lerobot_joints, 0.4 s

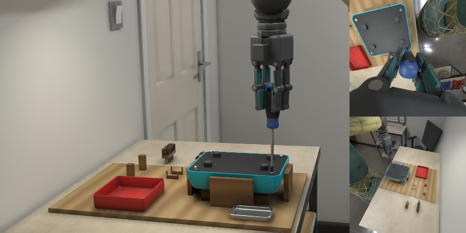R joints 138 18 72 114 -47 -73 23, 504 113 1106, 0 1 -100, -85 52 0, 31. Torso joints 529. Base. Camera 394 1362 1339, 25 -95 -20, -97 -25 -4
{"j1.pos": 138.5, "j2.pos": 17.8, "j3.pos": 71.8, "j4.pos": 114.0, "j5.pos": -46.8, "j6.pos": -73.3, "j7.pos": 23.4, "grip.pos": 27, "t1.pos": 528.8, "forward.pos": 0.0, "left.pos": 0.0, "turn_left.pos": 0.0}

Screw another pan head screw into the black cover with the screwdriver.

{"j1.pos": 146.6, "j2.pos": 14.1, "j3.pos": 63.1, "j4.pos": 114.0, "j5.pos": -39.2, "j6.pos": -66.7, "j7.pos": 65.5, "grip.pos": 0, "t1.pos": 529.0, "forward.pos": -0.1, "left.pos": 0.2, "turn_left.pos": 0.0}
